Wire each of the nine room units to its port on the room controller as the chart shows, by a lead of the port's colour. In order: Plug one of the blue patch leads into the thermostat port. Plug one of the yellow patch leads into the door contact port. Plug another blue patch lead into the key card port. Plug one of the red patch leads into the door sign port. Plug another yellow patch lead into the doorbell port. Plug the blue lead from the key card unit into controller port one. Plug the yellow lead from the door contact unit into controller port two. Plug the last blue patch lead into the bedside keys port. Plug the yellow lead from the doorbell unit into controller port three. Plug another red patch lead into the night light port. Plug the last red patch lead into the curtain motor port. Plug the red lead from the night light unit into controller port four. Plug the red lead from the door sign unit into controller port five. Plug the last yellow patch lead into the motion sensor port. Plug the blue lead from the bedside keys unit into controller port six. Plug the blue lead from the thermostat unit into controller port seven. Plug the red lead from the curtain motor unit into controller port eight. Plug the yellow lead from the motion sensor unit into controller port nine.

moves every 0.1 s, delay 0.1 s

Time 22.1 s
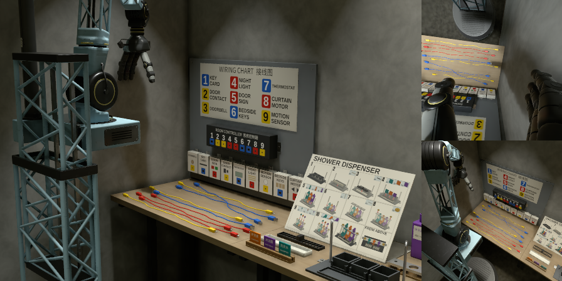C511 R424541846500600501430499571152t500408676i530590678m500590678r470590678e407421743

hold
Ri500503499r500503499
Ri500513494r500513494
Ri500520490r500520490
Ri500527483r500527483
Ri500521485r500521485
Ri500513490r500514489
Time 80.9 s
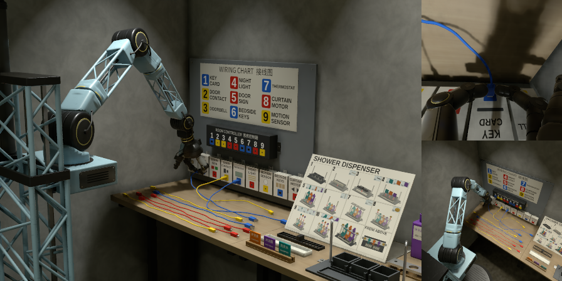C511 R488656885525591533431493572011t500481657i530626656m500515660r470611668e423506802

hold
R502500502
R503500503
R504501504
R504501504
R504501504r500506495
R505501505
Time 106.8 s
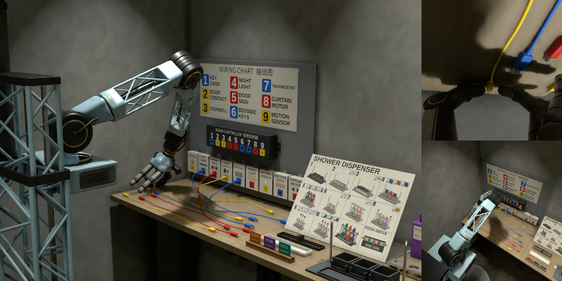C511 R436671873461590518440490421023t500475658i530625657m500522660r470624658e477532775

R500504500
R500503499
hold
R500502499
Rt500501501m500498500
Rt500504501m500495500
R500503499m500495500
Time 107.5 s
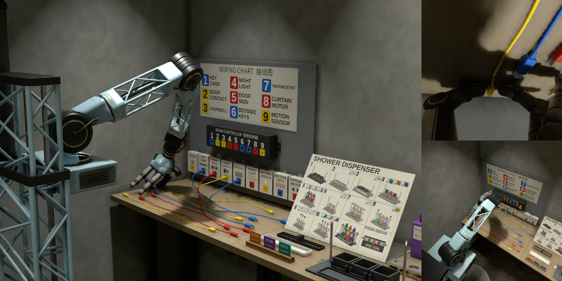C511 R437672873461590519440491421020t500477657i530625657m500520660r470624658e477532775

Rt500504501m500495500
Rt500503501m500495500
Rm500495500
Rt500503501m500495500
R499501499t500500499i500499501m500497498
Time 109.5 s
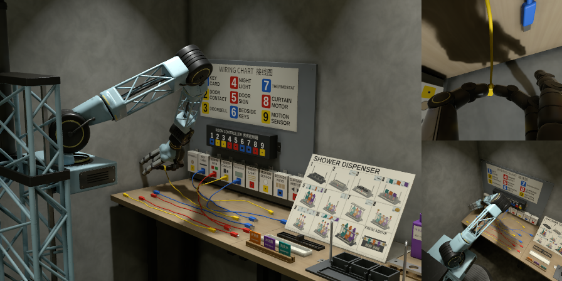C511 R450651882467574559406480473006t500483657i530597676m500512660r470605672e487527752

R506501508496518516500
R504503510496519517500i500498500
R501503511496519517500
R500503512496520517500
R500504512497520517500t500516490m500474482r500495502
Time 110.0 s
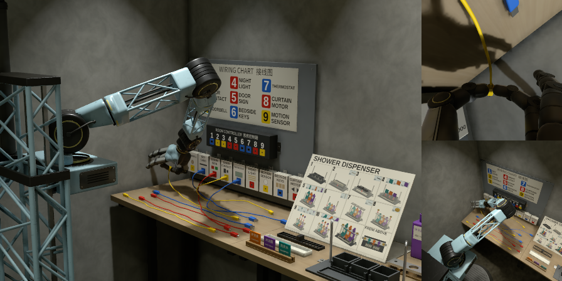C511 R455652883462565566413451498006t500483657i530594676m500512660r470602673e496541744

R500505512497520517500
R500505511498520517500r500495502
R501504509499519515500r500495502
R502505507500518514500
R503504505502516512500
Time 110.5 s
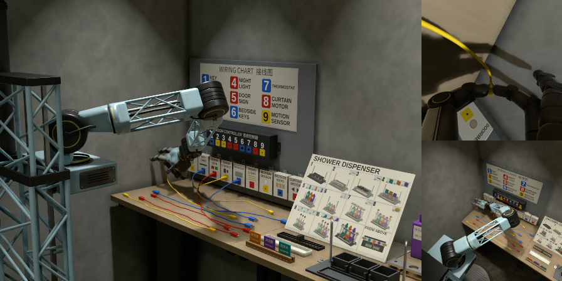C511 R456654888466551579439424523006t500483657i530594676m500512660r470595676e502560735

R506503503504514511500
R506502504505512510500
R506502505505511509500
R508501506504508506500t500515491i500500501m500476483r500499501
R508500507503504503500m500475483
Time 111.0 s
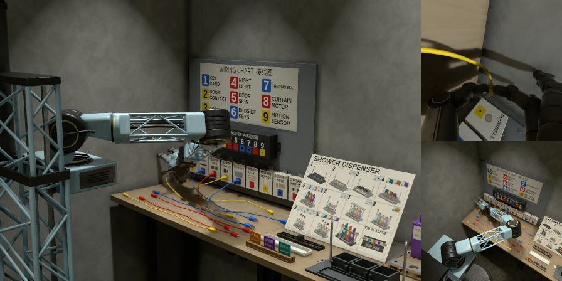C511 R460655890475540588457414527006t500483657i530594676m500512660r470595676e505583726

R505500505
Rt500511493i500497501m500480487r500497501
R500500500500501500500t500508496i500496502m500485492r500495502
R500500500t500507496i500497501m500488493r500497501
Ri500500499r500501500
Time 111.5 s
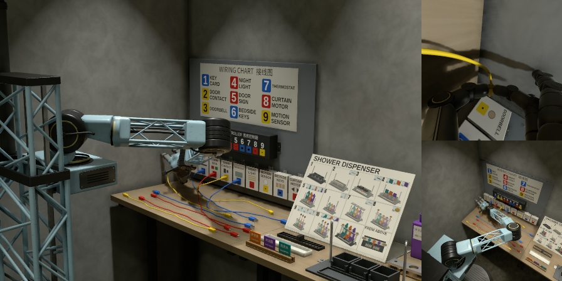C511 R462655891476539589460413527007t500482657i530591678m500512660r470591678e505585725

Ri500502499
hold
Ri500512494r500514493
Ri500517491r500517491
Ri500517491r500517490
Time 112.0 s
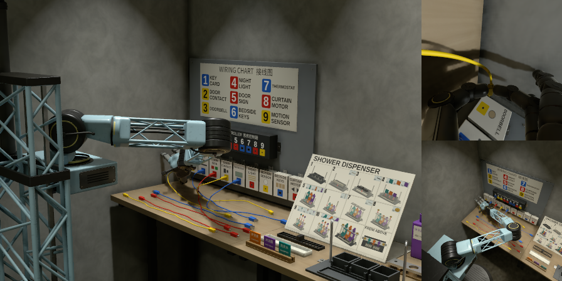C511 R462655891477539589460413527007t500482657i530598674m500512660r470600674e505585725

Ri500516490r500516489
Ri500515488r500515488
Ri500514489r500513489
hold
hold
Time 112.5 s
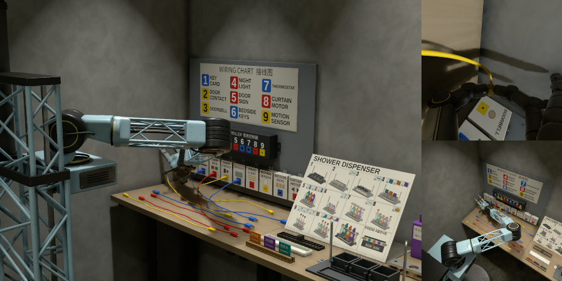C511 R462655891477539589460413527007t500482657i530625657m500512660r470623657e505585725

hold
hold
R506500504
R513500508500501501500
R517501510499502502500
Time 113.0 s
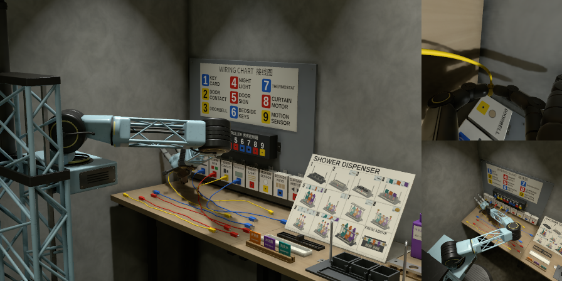C511 R465655894477539589461412528007t500482657i530626656m500512660r470626655e505585726

R517501510499502502500
R517501510499503501500
R516501510499503501500
R513500508
R508500506
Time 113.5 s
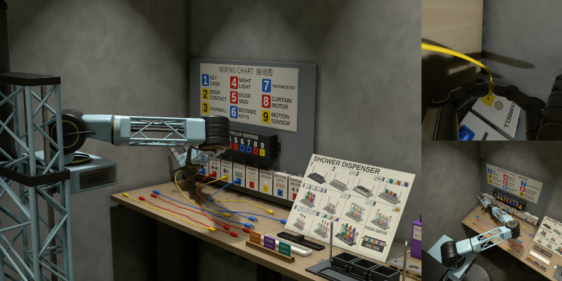C511 R473656898479539590464412530007t500482657i530626656m500512660r470626655e504583731

R505500504500501499500
R502500503501501499500
R501500502500501500500
R502499502498500502500
R503499502498498501500
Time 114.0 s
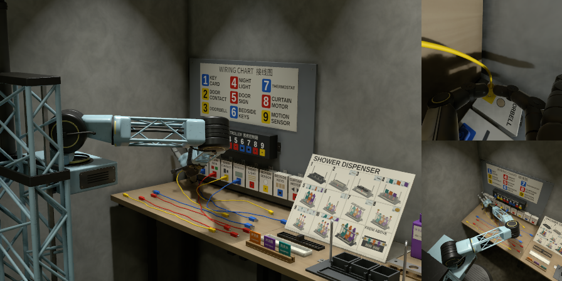C511 R474656899481540590465412532007t500482657i530626656m500512660r470626655e504583732

R503500502500496499500
R503501502
R503500503500500499500
hold
hold
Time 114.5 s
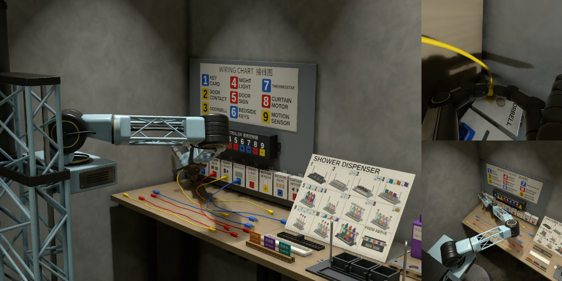C511 R475656900480540589464412531007t500482657i530626656m500512659r470626655e504582732

R503500502500499500500
hold
hold
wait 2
R503501503
R503501504
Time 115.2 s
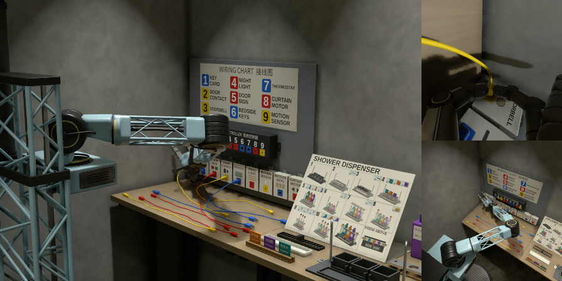C511 R475656900480540590464412531007t500482657i530626656m500512659r470626655e504583732

R503501505
hold
R504501504
R505501505
R505500505
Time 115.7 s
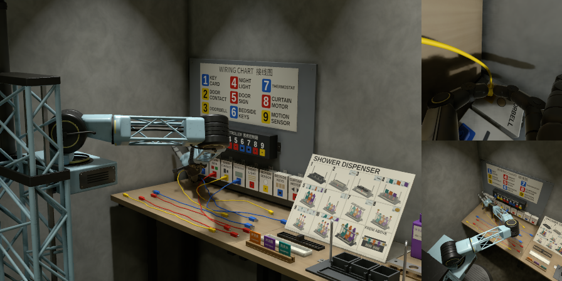C511 R476656901480540590464412531007t500482657i530626656m500512659r470626655e504583733

R506500505
R506501506
R506501507
R506500507
R505500505
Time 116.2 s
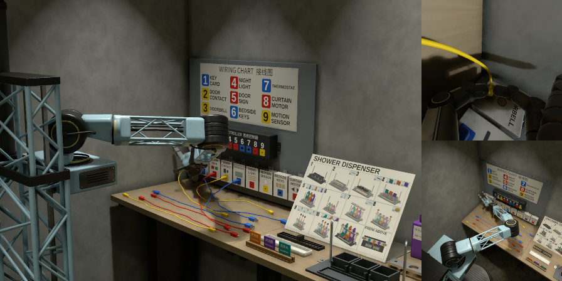C511 R476656902480540590465412531007t500482656i530626656m500512659r470626655e504583734

hold
R504500503
R503500502
R502500501
R502500501
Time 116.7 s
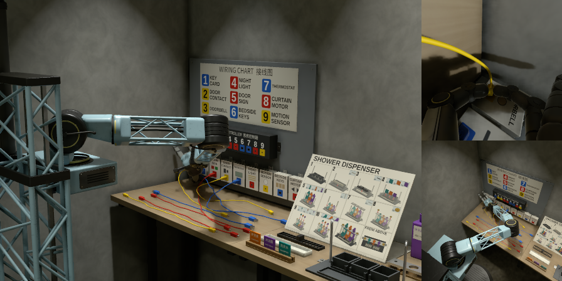C511 R477656901480539590465412531007t500482657i530626656m500512659r470626655e504583733

R502500501
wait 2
Rt500497501i500499501m500507501r500499501
Rt500493502m500512501
Rt500492502m500513501
Rt500493501m500507500
Rt500495500m500501500
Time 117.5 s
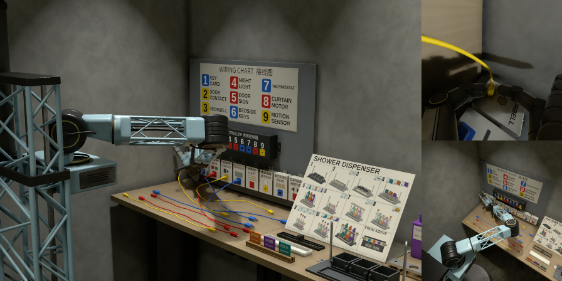C511 R477656901480540590464412531025t500476658i530625657m500524660r470625656e504583734

Rt500497500m500498500
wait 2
R501500500t500501500m500499500
hold
R501500500t500502500
Rt500503500
hold
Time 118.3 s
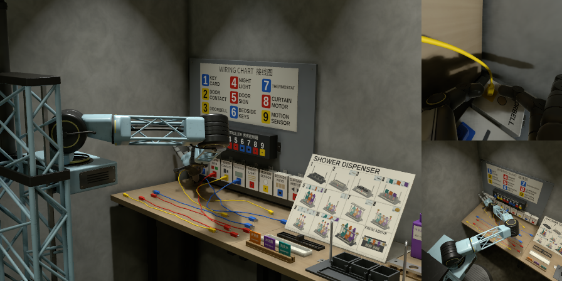C511 R477656901480540590464412531024t500475658i530625657m500522660r470625656e504583733

hold
R499497492t500502500
R497495482
R500493468497503499500
R505494457494508498500e505470469
R513496451490512498500t500499500e503460469
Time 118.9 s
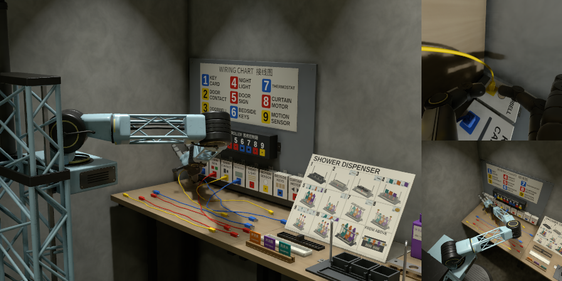C511 R477654889486543589465414536023t500476658i530625657m500522660r470625656e506576723

R520500450487516497500e500451475
R522502450486518498500e495441486
R523501450485518499500e492437490
R524501449485518499500e488437496
R524501448484518500500e484436501
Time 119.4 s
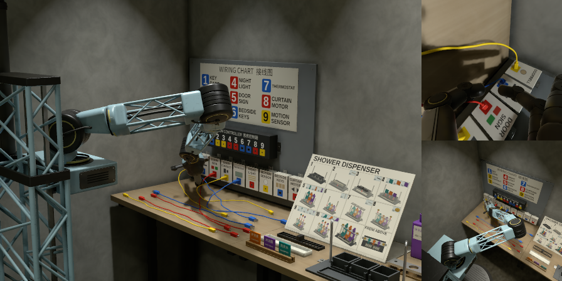C511 R489654862513563577479426564023t500475658i530625657m500522660r470625656e503549713

R524501448484518501500e481436504
R525501447484518503500e478439507
R526502447484518504500e475440510
R526502446484518505500e472442513
R526501445485518505500e471446515
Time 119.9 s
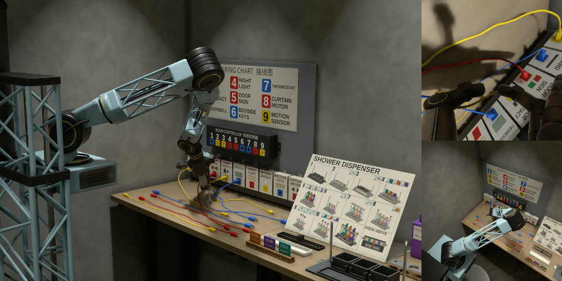C511 R503656833529581550507446584023t500475658i530625657m500522660r470625656e493521714

R527501444485518506500e471452515
R527501444485518507500e474460512
R528500445486518508500e483475501
R529500444487517508500e492487490
R531501442487516508500e498495484
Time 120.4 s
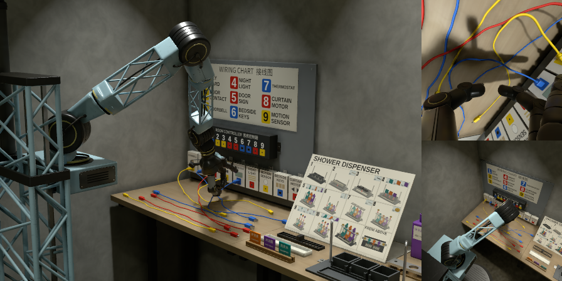C511 R517656802529594520540469586024t500475658i530625657m500522660r470625656e483504714

R531502442488516507500e501501482
R532502444488515505500e503504482
R533502447487512500500
R535503452486509495500
R531505463487506491500
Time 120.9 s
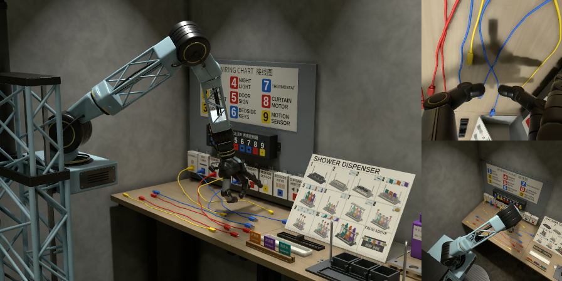C511 R534658772527596492561489578024t500475658i530625657m500522660r470625656e484505707

R527507473489503488500
R517511485492500490500
R508514494
R503511499498500498500
hold
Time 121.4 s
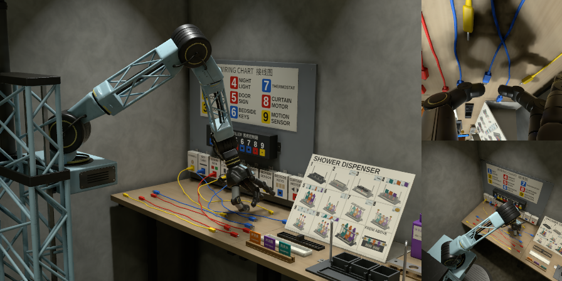C511 R542663764538591481562491578024t500475658i530625657m500522660r470625656e485508715

hold
hold
R500508498500502499500
R500515496500505499500
R500518496500505500500
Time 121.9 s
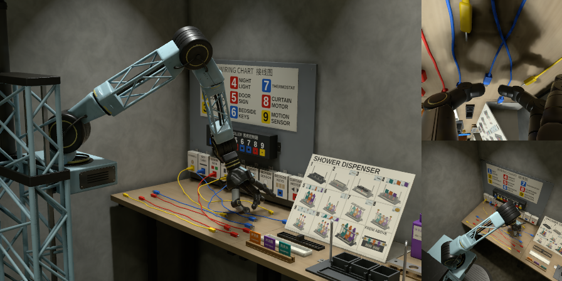C511 R542666763538590479564490576024t500475658i530625657m500522660r470625656e487510716

R500516497500504500500
R500513498
R500511499
R500507500
hold
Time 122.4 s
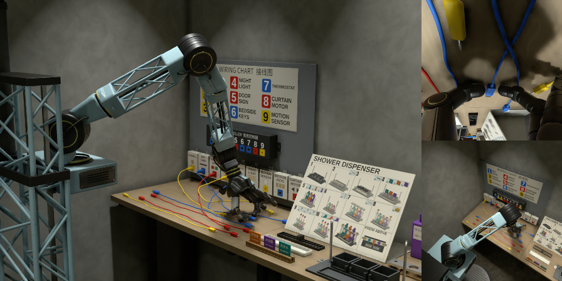C511 R542672762537590478567491574023t500476657i530625657m500522660r470625656e489514718

Rt500500501
hold
Rt500501501m500498500
Rt500504501m500495500
hold
Rm500495500
Rt500502501m500495500
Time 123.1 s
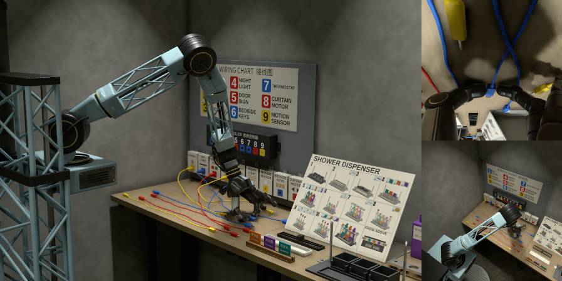C511 R542672762537590478567491574016t500479656i530625657m500518660r470625656e490515718

Rt500498501i500499501m500498499r500499501
Rt500500499i500496503m500496497r500496503
Ri500492507r500493506
Rt500502500i500493506m500496498r500492506
Rt500502501i500492506r500492506
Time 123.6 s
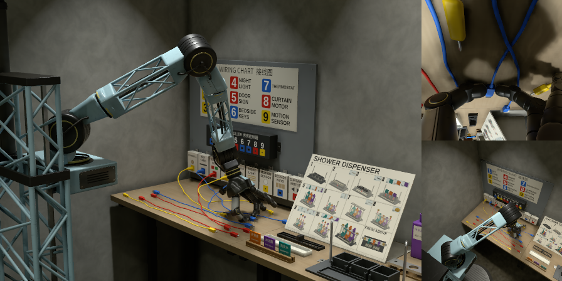C511 R542673762537590478567491574014t500479656i530621661m500516659r470620661e490515718

Ri500492506m500497499r500492506
Ri500492506r500493505
Ri500492506r500493505
R500501500t500504499m500494498r500493504
R500494500t500509496i500494504m500486493r500495503
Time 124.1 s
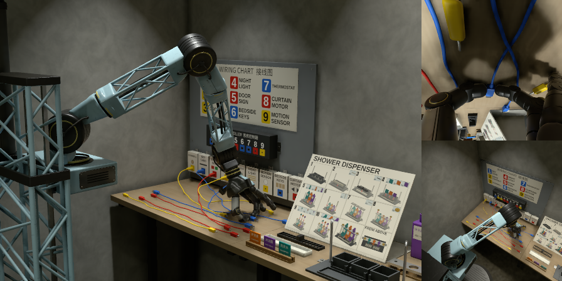C511 R542672762538590479567490574013t500479657i530617664m500516659r470608669e489514718

R499485500t500515492i500494504m500477486r500496503e495491495
R497476504500497500500t500517491i500493505m500475484r500495503
R495472508501494499500t500515493i500492505m500479488r500492504
R489473517503488498500t500511495i500492505m500484492r500492504
R483478525505483497500t500510495i500493504m500485492r500492504
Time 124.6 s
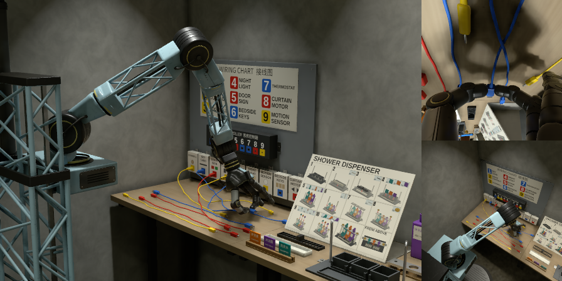C511 R540662765540590482562488578011t500481657i530606671m500515659r470599674e484505715

R480482529507480496500t500508496i500494503m500486493
R480484531508479497500t500510495m500484492r500498501e489485490
R479484532508478498500t500512493i500497501m500481489e492488485
R479485531508478498500t500514492i500497501m500478487e493491483
R478485532508478499500t500515491i500497501m500476485e494493482
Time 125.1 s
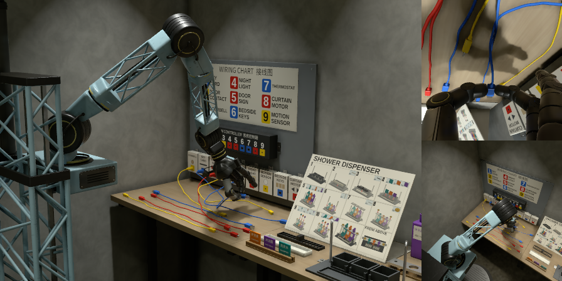C511 R530653782547588510528475593011t500481657i530598675m500515659r470594677e478497710

R478484533508478499500t500517490i500497501m500474483
R478483535508477500500
R476482537506477501500e494492493
R474480540504477501500e489487506
R474479541503478501500e484483519
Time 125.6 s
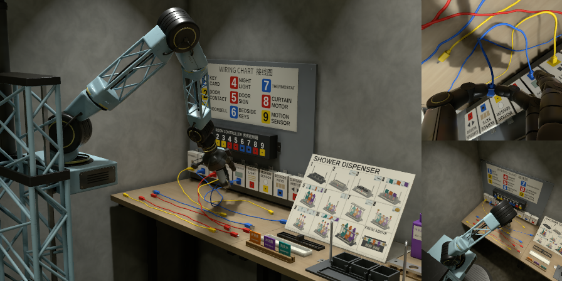C511 R516642803536585539485464592010t500481657i530595676m500515659r470594677e473492708

R478483535501482501500e484484523
R485488525499488500500e483485525
R488490520499491500500e481485528
R487490519498491500500t500515491i500499500m500476486e477484533
R487490520498492500500t500512493i500496502m500481490r500497501e473483536
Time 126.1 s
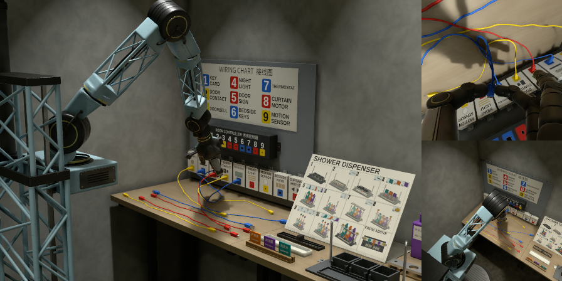C511 R506635818525585546463465586010t500481657i530594676m500515659r470594677e463483722

R490492517498493499500t500509495i500494503m500486493r500495502
R491493514497495499500t500507496i500497501m500488495r500498501
R492494512497496499500i500501500r500501500
R491493514497496498500t500508495i500503499m500487493r500503499
R492494513497496498500t500508496i500503499m500488494e473492530
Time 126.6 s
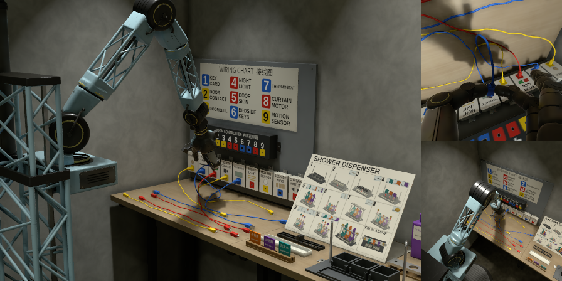C511 R502632825522587545454469583011t500481657i530591678m500515660r470592678e449477741

R493494511497496498500i500502499r500502499e475493527
R492494511497496499500e476494525
R491494512497496499500t500509495m500487493e477496523
R491494513496496498500t500508495m500488494e477497522
R490493515496496497500e474497523
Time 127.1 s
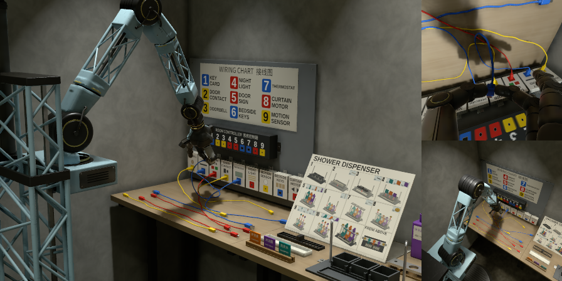C511 R497629832521588542447474581011t500481657i530594677m500515660r470594677e437474753

R490492517496495497500m500487493e472497524
R489492517495495497500e472498523
R489492517495495497500m500488494e473499521
R488491517496495497500e474499519
R488490518495495496500e474499518
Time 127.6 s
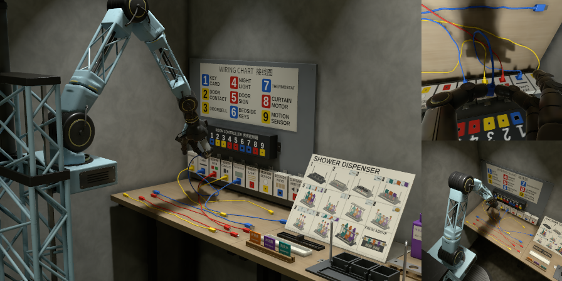C511 R492624841522590537438483577011t500481657i530594677m500515660r470594677e423473764

R487489522494493495500
R485488527494492495500t500509495m500487493e471502519
R486488527495493495500t500511493m500483491e475503517
R496492522496495496500t500512493m500482490e485504515
R503496516t500509495i500498501m500487494r500498500
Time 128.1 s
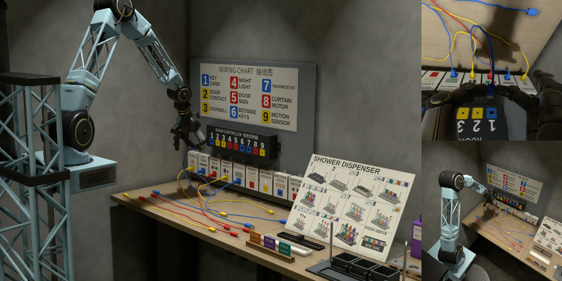C511 R485618853525591532428496569011t500481657i530594677m500515660r470594677e411474772

R504499508499499499500i500499500r500499500
R501499502t500508496m500488495
Ri500501499r500502500
Rm500488494
hold
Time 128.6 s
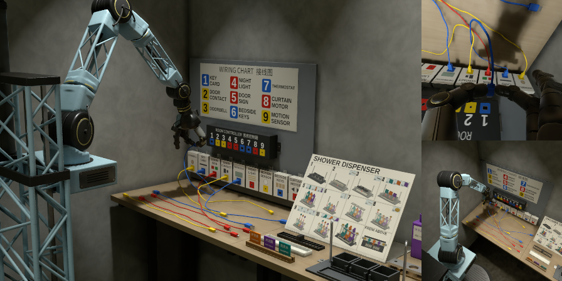C511 R486618856526592531427498569011t500481657i530594676m500515660r470595677e411475774

Rt500508495i500503499r500504498
Ri500514493r500516491
Ri500517491r500517490
Ri500516490r500516490
Ri500516489r500516489
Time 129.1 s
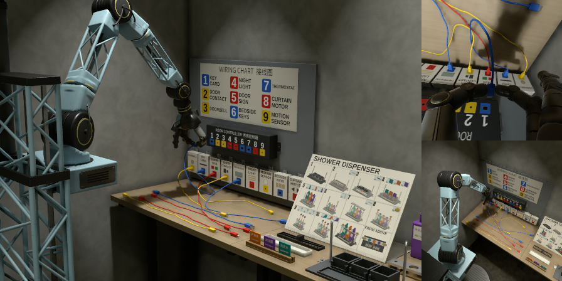C511 R486618856526592531427498569011t500481657i530608669m500515660r470610668e411475774

Ri500513490r500514489
Ri500510492r500510492
Ri500507494
hold
hold
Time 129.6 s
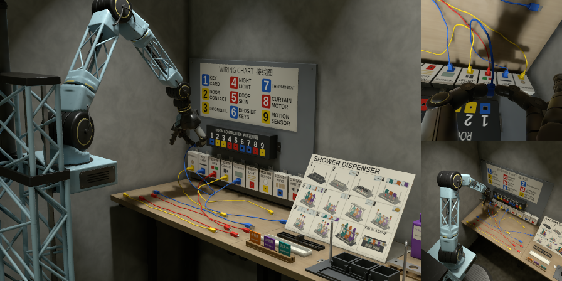C511 R486618856526592531427498569011t500481657i530625656m500515660r470625656e411475774

R506499504
R512498509501501501500
R516498512501502501500
R516498512501502501500
R515497513
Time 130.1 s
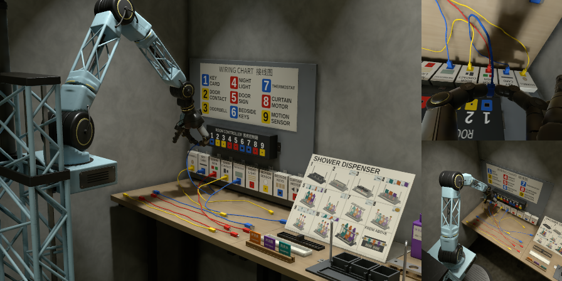C511 R491617860525592531429496570011t500481657i530626655m500515660r470625657e414477776

R515497512501501500500
R512499509
R507499506
R504499504501501499500
R502500502502502498500
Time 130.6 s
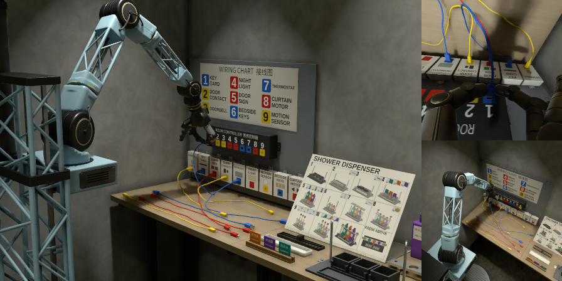C511 R497616865526591531430495571011t500481657i530626655m500515660r470625657e417480779

R501500502500502500500
R502499502498500502500
R503499501498498502500
R503500500500497500500
R503500501501498499500
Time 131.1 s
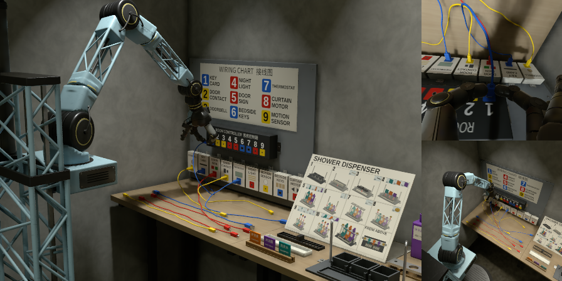C511 R498616865525592531430495571011t500481657i530626655m500515660r470625657e417481779

R503501502501500499500
R503501502500501500500
hold
hold
hold
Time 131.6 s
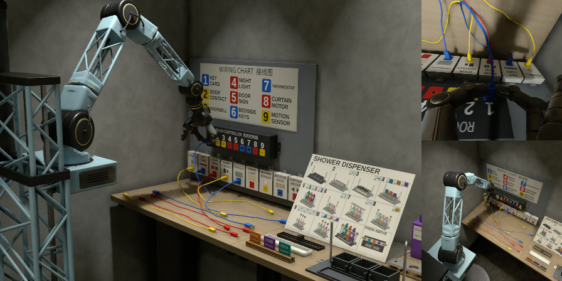C511 R498616866526591531430495571011t500481657i530626655m500515660r470625657e418481780

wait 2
R502501501
R502501502
R503501503
R504501503
R504502503
